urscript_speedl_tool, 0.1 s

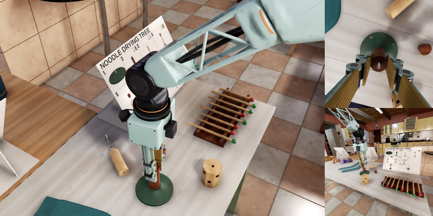R -24 749 556, 0 100 0, 36 0 93, 32. Camera 856, 0 67 74, 100 0 0

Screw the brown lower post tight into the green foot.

speedl(in_tool([0.000, 0.000, 0.000, 0.00, 0.00, 0.00]), a=5)
rq_move(190)
